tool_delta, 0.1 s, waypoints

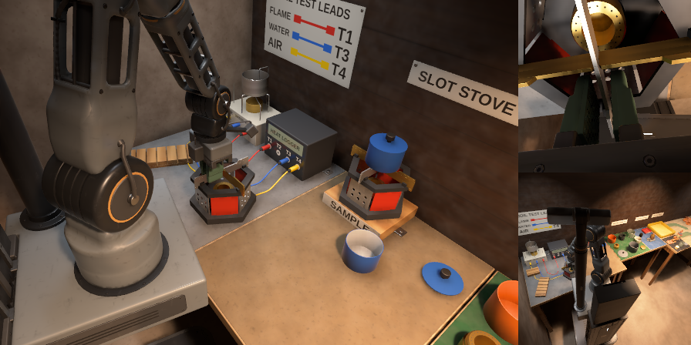R -90 508 644, -1 100 -1, 62 0 -79, 14. Base. Camera 1485, 3 62 79, 100 -4 0

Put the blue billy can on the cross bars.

R501502480500500501500 B500500500
